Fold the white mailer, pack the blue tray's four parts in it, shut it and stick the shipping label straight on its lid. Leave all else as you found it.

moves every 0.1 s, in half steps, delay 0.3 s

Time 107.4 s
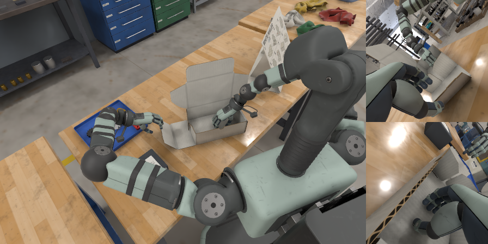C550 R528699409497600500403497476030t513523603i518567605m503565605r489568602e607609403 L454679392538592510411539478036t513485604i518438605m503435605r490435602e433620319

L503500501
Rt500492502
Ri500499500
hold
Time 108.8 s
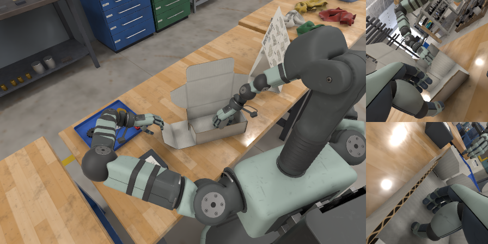C550 R528699409499600501403499476037t512518604i518568605m503567605r489568602e607608403 L455682392537592510410539478036t513485605i518437605m503436605r490436602e433621320

L520524506t500495500i500506500m500505500r500506500
L515516504t500495500i500505500m500505500r500506500
L510510502t500495500i500506500m500505500r500506500
Lt500495500i500506500m500505500r500506500
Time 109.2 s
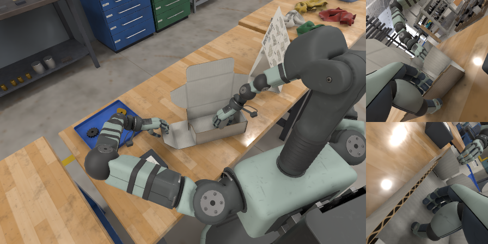C550 R528699409499600501403499476037t512518604i518568605m503567605r489568602e607608403 L460690394538592509411539478025t513479605i518441605m503442605r490442602e432624322

L503502501t500495500i500506500m500505500r500506500
Lt500495500i500506500m500505500r500506500
Lt500495500i500507500m500505500r500506500
Lt500495500i500507500m500505500
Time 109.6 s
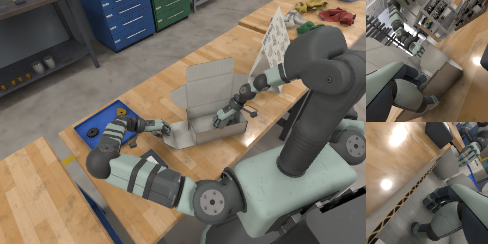C550 R528699409499600501403499476037t512518604i518568605m503567605r489568602e607608403 L462692394538592510411539478013t513473605i518449606m503448605r490449603e433625323

Lt500494500m500505500r500503499
Lt501487495i499509496m500503498r500503499
Lt503474487i498515493m501506496r501505498
Lt505467480i498521489m501509494r501506497
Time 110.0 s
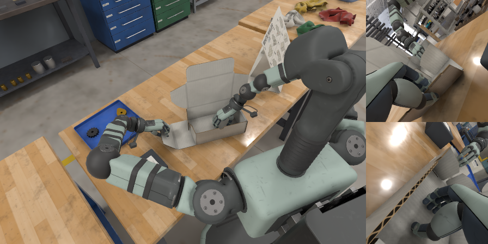C550 R528699409499600501403499476037t512518604i518568605m503567605r489568602e607608403 L462693394538592510411539478002t513469605i518455606m503454606r489456603e433625323

L503496501r501507497
L514482502495500513500r501506497
L525466506492500526500e517446507
L537458509492500535500e526434512
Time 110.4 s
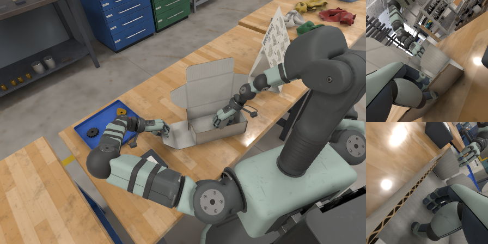C550 R528699409499600501403499476037t512518604i518568605m503567605r489568602e607608403 L462693394538592510411539478000t514467604i522456606m504456605r490457603e433625323

L545458511490500538500
L550460511489500541500
L553464512491500540500
L553466512492498535500
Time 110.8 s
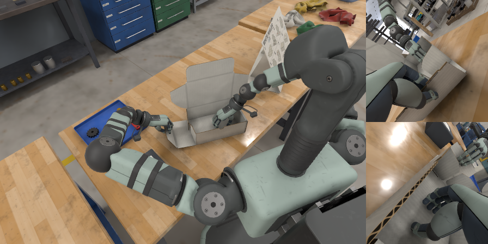C550 R528699409499600501403499476037t512517604i518568605m503567605r489568602e607608403 L467687395522597506405523477000t513466604i518456606m504456605r490456603e436615325

L548470512494498529500t505471483
L550474511493500528500
L554476511493500528500
L555480513494500525500r501509496
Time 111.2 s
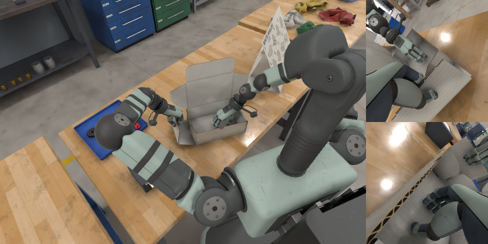C550 R528699409499600501403499476037t512517604i518568605m503567605r489568602e606608403 L476679398493600498403493476000t513465604i518456606m504455605r489455603e447600331

L555482513494500520500
L557486512494498516500
L558490514496498515500
L558498514497500512500
